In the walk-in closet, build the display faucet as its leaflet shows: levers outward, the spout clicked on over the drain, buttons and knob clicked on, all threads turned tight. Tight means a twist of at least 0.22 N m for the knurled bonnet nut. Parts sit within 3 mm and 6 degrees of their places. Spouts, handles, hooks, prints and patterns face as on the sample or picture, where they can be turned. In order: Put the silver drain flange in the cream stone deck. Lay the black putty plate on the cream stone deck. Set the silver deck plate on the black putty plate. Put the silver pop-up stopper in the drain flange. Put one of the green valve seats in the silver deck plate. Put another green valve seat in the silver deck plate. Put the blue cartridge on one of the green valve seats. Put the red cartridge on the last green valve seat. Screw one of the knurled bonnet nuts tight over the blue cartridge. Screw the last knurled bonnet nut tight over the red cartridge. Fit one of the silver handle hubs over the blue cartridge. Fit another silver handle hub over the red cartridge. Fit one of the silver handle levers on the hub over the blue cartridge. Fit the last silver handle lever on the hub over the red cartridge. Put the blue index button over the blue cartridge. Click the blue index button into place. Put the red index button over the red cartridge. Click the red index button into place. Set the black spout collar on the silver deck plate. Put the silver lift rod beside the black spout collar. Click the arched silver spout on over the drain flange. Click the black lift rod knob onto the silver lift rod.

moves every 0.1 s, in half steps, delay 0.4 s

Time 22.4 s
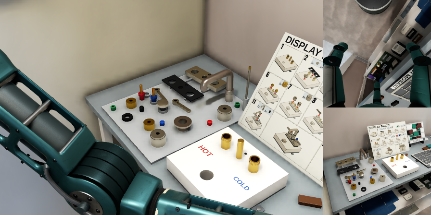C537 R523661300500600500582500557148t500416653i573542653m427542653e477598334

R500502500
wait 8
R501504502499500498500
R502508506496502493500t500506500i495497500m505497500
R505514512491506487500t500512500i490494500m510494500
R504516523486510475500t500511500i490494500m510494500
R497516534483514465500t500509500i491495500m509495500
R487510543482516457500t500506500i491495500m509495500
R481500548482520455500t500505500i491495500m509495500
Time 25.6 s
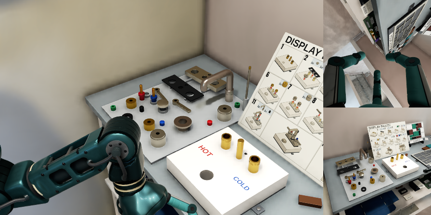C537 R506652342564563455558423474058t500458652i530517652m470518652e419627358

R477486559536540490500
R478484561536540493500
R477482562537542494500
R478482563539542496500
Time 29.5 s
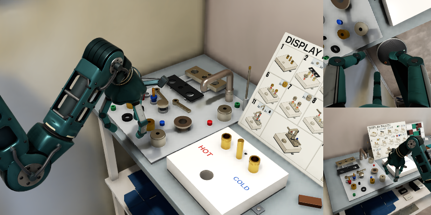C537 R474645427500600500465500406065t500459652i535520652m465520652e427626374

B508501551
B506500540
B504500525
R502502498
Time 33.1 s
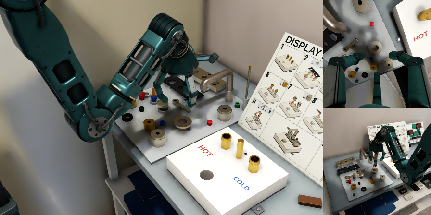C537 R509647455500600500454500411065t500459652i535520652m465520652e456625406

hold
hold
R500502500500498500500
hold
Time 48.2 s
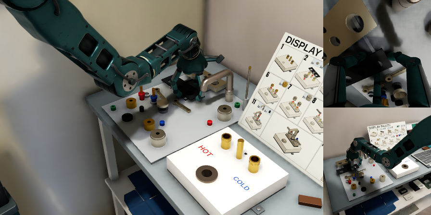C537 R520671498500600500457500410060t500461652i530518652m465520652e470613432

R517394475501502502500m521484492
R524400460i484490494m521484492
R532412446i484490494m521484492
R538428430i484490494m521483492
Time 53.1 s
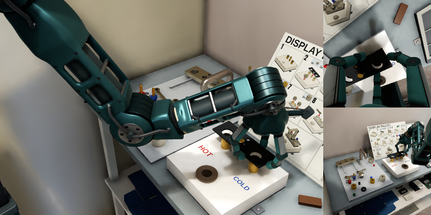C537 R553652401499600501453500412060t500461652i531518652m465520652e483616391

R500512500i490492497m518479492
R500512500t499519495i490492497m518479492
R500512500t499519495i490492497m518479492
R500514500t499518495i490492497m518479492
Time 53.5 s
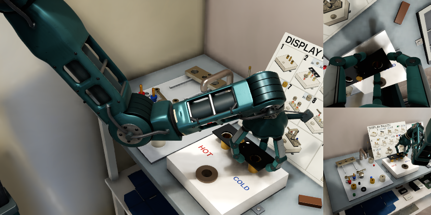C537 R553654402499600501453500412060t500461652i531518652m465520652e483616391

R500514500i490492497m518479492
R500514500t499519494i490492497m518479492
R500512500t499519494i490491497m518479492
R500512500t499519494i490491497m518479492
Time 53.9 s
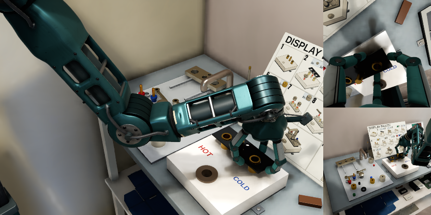C537 R553656402499600501453500412060t500461652i531518652m465520652e482616391

R500512500i490491497m518479492
R500514500i490491497m518479492
R500512500i490491497m518479492
R500508500t499519494i490491496m518479492
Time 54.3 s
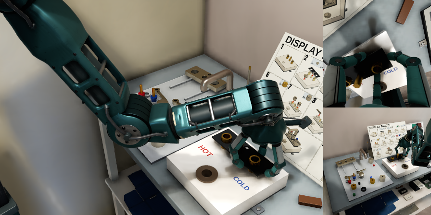C537 R553659401499600501453500412060t500461652i531518652m465520652e482617391

Rt499519494i490491496m518479492
R500504500i490491497m518479492
Ri490491497m518479492
Rt499514496i493493498m514484495
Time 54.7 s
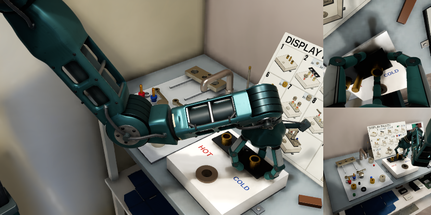C537 R553661402499600501453500412060t500461652i531518652m465520652e481617391

Rt500505499i497498499m505494499
R500502500500500500500t500499500i501500500m499500500
Rt500499500i501501500
R500500500t500499500i502501500m499501500
Rt500498500i502501500m499501500
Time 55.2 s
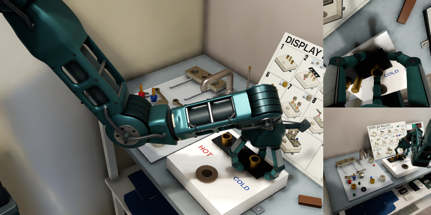C537 R553661401499600501453500412060t500461652i531518652m465520652e481617391

Rt500495500i506504500m496502500
R500500500t500495500i507504500m496502500
R500498500t500497500m498501500
hold
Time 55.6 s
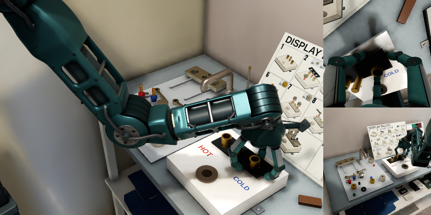C537 R553661401499600501453500412065t500458652i533519652m463521652e481617391

hold
hold
R501480502500498500500t500494500i506503500m495503500
R501454504500496500500t500489500i510506500m491505500
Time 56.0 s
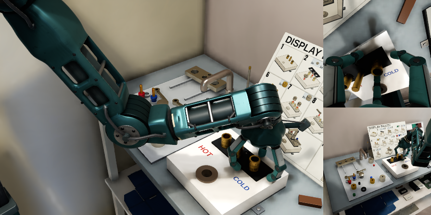C537 R553660401499600501453500412075t500454652i539523652m460523652e481617391

R504426514499492498500
R502412525500490500500i505503500
R504408543500488500500
R504414557500486500500
R505422573500484500500
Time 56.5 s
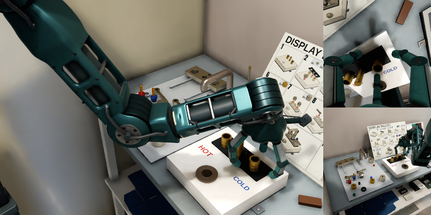C537 R553656402499600501454500411086t500448652i544525652m456525652e482616391

R505432585501484502500
R504446593501484502500
R502456599500484500500
R500464603500484500500
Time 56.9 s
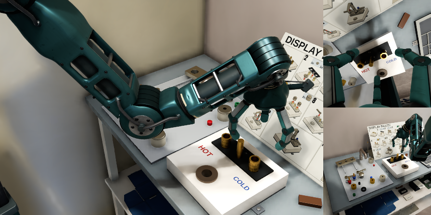C537 R554637410500600500462500408096t500443652i549528652m451528652e489612394

R497470605500484500500
R493478607502484499500
R492484608502484499500
R489488608500484500500
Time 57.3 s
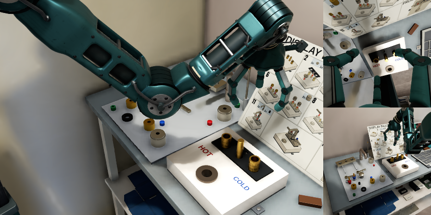C537 R555625428500600500472500404096t500443652i549528652m451528652e496606403

R487488609500484500500
R486492610502486499500
R485496608502486499500
R481498606502486499500
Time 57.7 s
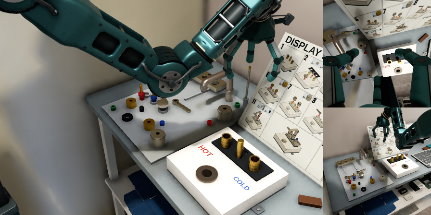C537 R554620450500600500484500401096t500443652i549528652m451528652e499600415

R476498606502484499500
R475502607502486499500
R473504606500486500500
R471504605500486500500
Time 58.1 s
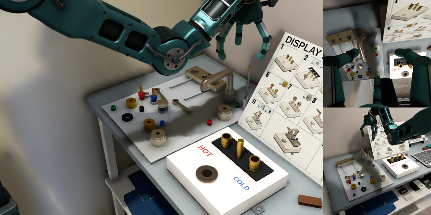C537 R551618472500600500494500400096t500443652i549528652m451528652e500594427

R468504605502486499500
R467506600502488499500
R467508593502490499500
R473512572502492499500
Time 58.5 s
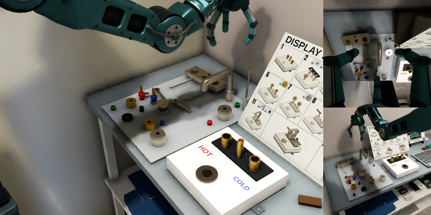C537 R546617494500600500504500400096t500443652i549528652m451528652e498586439

R481516551
R490512525
hold
hold
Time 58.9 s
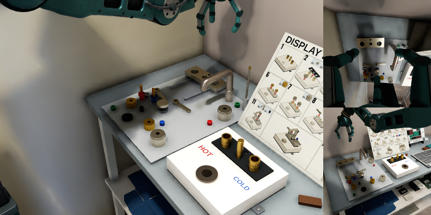C537 R539618514500600500513500401096t500443652i549528652m451528652e496574451

R502502499500498500500
hold
R500502500500500500500
hold
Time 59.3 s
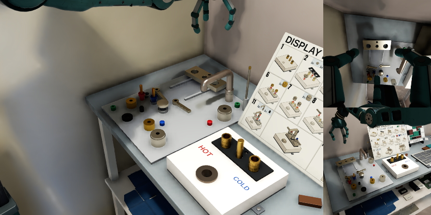C537 R536620521500600500515500401096t500443652i549528652m451528652e495569455

hold
hold
R500508500e501502502
R501520502e501512502
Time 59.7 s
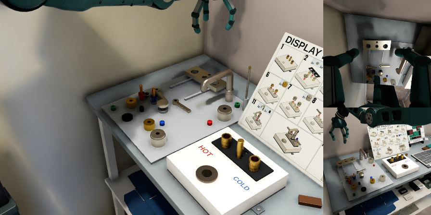C537 R536620521500600500516500401096t500443652i549528652m451528652e495569455

R501534502e501526502
R501544502e500538500
R500552500e500544500
R500556500e500544500
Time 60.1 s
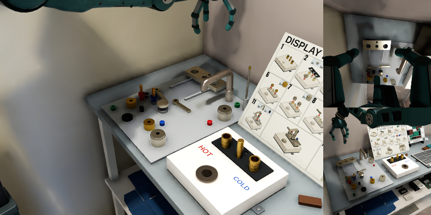C537 R536621521500600500515500401096t500443652i549528652m451528652e495569455

R500554500e500542500
R500546500e501540502
R500542500e501538502
R500542500e501538502
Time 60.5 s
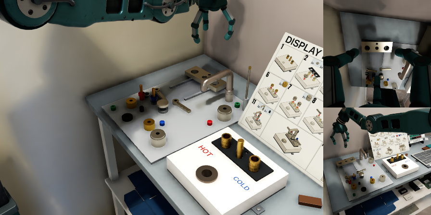C537 R536630521500600500515500401096t500443652i549528652m451528652e495577455

R501540502e501536502
R501542502e501540502
R500548500e501544502
R500550500e500544500
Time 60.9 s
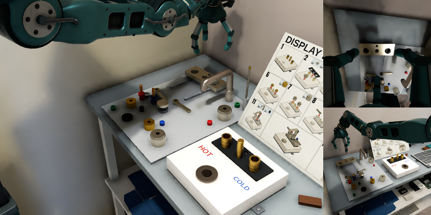C537 R536639521500600500515500401096t500443652i549528652m451528652e495586455

R500546500e500542500
R500544500e501540502
R500544500e501538502
R502542499e501538502
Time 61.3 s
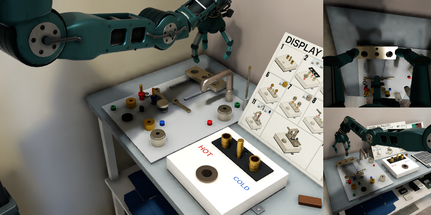C537 R536648521500600500515500401096t500443652i549528652m451528652e495594455

R503542501e501538502
R501538502e501540502
R500530500e501536502
R500516500e501520502
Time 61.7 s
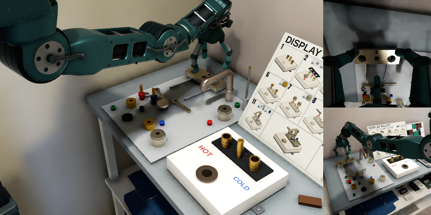C537 R536657521500600500515500401096t500443652i549528652m451528652e495603455

hold
hold
R500504500
R500514500
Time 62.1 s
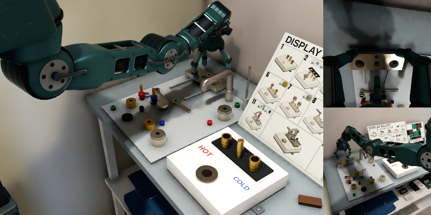C537 R537664521500600500515500401096t500443652i549528652m451528652e495612455

R500526500
R500530500
R500528500
R500518500500502500500
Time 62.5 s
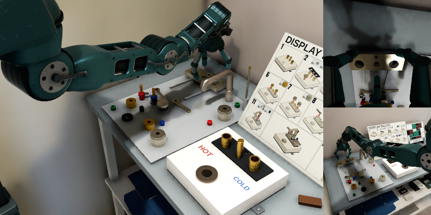C537 R537664521500600500515500401096t500443652i549528652m451528652e495613455

hold
hold
Rt500504500i497498500m503498500
Rt500506500i495497500m505497500
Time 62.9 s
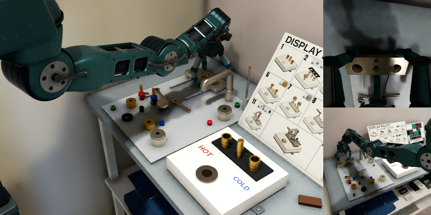C537 R536669521500600500515500401096t500443652i549528652m451528652e495614455

hold
Rt500505500i495497500m505497500
Rt500505500i495497500m504497500
Rt500505500m504497500
Rt500505500i496498500m504498500
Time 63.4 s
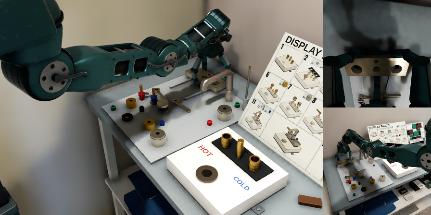C537 R536669521500600500515500401089t500447652i546526652m454526652e494614455

Rt500505500i496498500m504498500
Rt500499500i496498500m500500501
Ri496498500
Ri496498500
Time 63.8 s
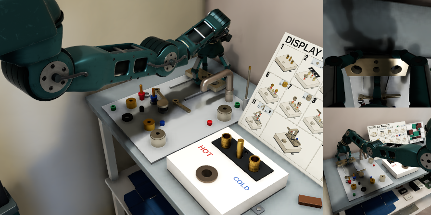C537 R537669521500600500515500401078t500453652i541524652m459524652e495614455

Ri496498500m500500499
Rt500514498i484491496m518490496
Rt500529492i468481487m535480487
Rt500538486i458475476m547473476
Rt500531487i462478478
Rt500523490i468481481
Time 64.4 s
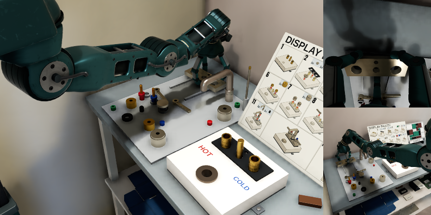C537 R537669521500600500515500401077t500452652i538522652m458524653e495614455

Rt500517493
Ri474485483
Rt500515493
R500502500
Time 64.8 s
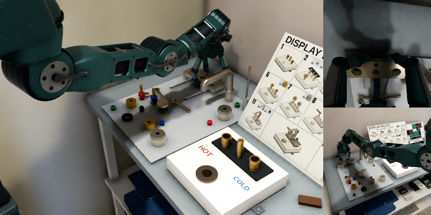C537 R537669521500600500515500401054t500473648i523513648m454527652e495614455

hold
hold
hold
R501496502
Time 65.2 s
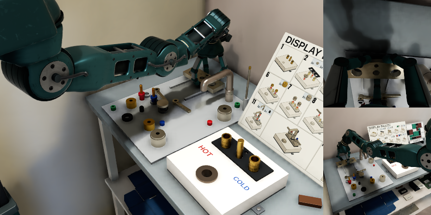C537 R536669521500600500515500401052t500475648i520512648m453527652e494614455

R501486502e503480501
R501472502e502466499
R500460500e502456499
R499452498e502452499
R499442498e503448501
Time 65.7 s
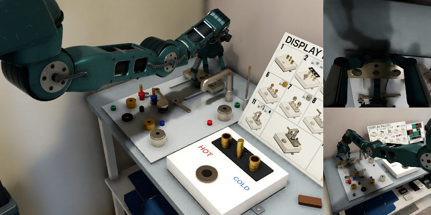C537 R536669521500600500515500401052t500475648i520512648m453527653e494614455

R500438500e503444501
R500442500e503446501
R500450500e503446501
R500454500e503446501
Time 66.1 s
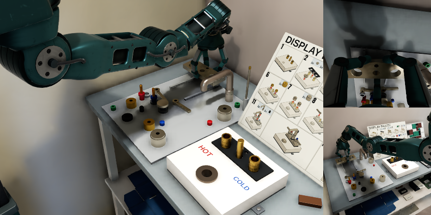C537 R536660521500600500515500401052t500475648i520512648m453527653e494607455

R500454500e503448501
R500454500e503450501
R499454498e501450502
R499454498e501448502
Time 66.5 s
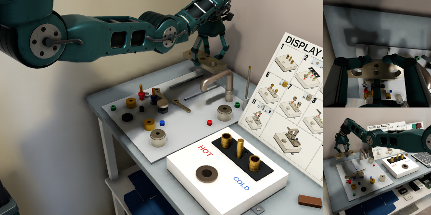C537 R536649521500600500515500401052t500475648i520512648m453527653e494597455

R500450500e501446502
R500452500e503448501
R500454500e503450501
R499456498e501452502
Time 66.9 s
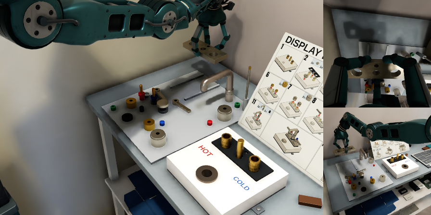C537 R536640521500600500515500401052t500475648i520512648m453527653e494587455

R500454500e501448502
R500454500e501448502
R500454500e501448502
R499458498e501450502
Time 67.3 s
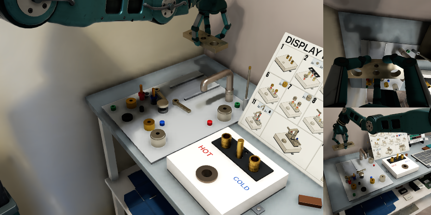C537 R536630521500600500515500401052t500475648i520512648m453527653e494577455

R499466498e501450502
R499478498e502466503
R500490500
hold
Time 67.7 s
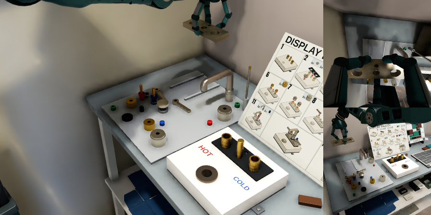C537 R537621521500600500515500401052t500475648i520512648m453527653e494568455

hold
hold
hold
R507490481
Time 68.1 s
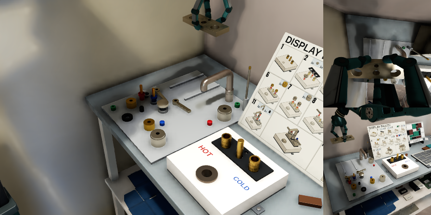C537 R536617521500600500515500401052t500475648i520512648m453527653e494562455

R513484458
R524486427499500503500
R528490408499502503500
R532494395
